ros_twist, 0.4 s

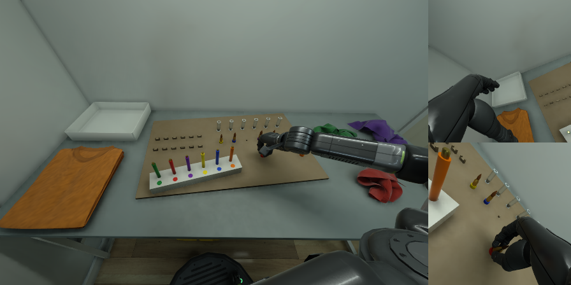R 441 -367 856, 5 -9 -99, 100 4 5, 6, tips 15 37 124, 24 57 125, 6 59 125, -10 40 61, -21 40 55. L 524 152 1372, 0 0 -100, -100 0 0, 96, tips 15 12 123, 21 -106 124, 4 -106 125, -13 -107 122, -28 -104 102. Base. Head -17 44. Camera 95 -26 1373, 66 -21 -72, -29 -96 1

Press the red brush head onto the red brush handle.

right_twist: {linear: {x: 0.000, y: 0.062, z: 0.210}, angular: {x: 0.00, y: 0.00, z: 0.43}}
right_gripper: {position: 0.000}
right_thumb: {thumb_x: 0.001, thumb_y: 0.003, thumb_z: -0.002}
right_index: {index_x: 0.000, index_y: 0.000, index_z: 0.000}
right_middle: {middle_x: 0.000, middle_y: 0.000, middle_z: 0.000}
right_ring: {ring_x: 0.000, ring_y: 0.000, ring_z: -0.007}
right_little: {little_x: -0.001, little_y: 0.002, little_z: -0.006}
left_twist: {linear: {x: 0.000, y: 0.000, z: 0.000}, angular: {x: 0.00, y: 0.00, z: 0.00}}
left_gripper: {position: 0.096}
left_thumb: {thumb_x: 0.000, thumb_y: 0.000, thumb_z: 0.000}
left_index: {index_x: 0.000, index_y: 0.000, index_z: 0.000}
left_middle: {middle_x: 0.000, middle_y: 0.000, middle_z: 0.000}
left_ring: {ring_x: 0.000, ring_y: 0.000, ring_z: 0.000}
left_little: {little_x: 0.000, little_y: 0.000, little_z: 0.000}
cmd_vel: {linear: {x: 0.000, y: 0.000}, angular: {z: 0.000}}
head: {pan: 0.00, tilt: 0.00}
